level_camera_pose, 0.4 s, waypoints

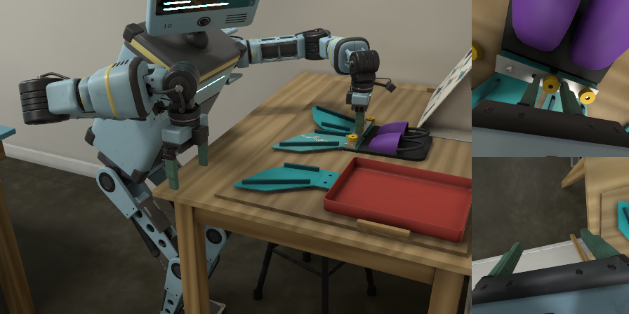R -119 534 1012, 0 100 0, 47 0 88, 110. L 371 649 1504, 0 100 -1, -32 -1 -95, 38. Base. Camera 703, -1 44 90, 100 3 0
R470633503500600500547500588110 L593662626500600499468499405038 B500500500

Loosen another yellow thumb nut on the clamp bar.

L593662626501600499451499413000
